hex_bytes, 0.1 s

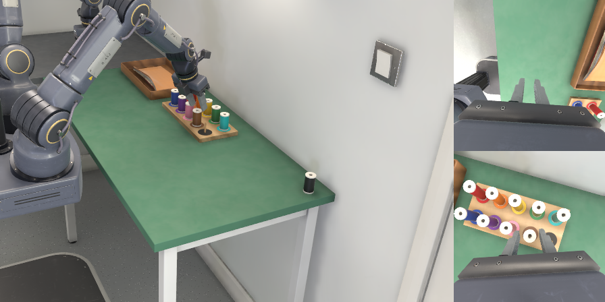R -49 748 1663, 26 91 32, 78 0 -63, 41. L -417 685 1846, 0 100 0, 88 0 48, 20. Base. Camera 1617, 3 48 88, 100 -6 0

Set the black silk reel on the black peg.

8017FC7EB800800800A16800800800800800800D19800800800
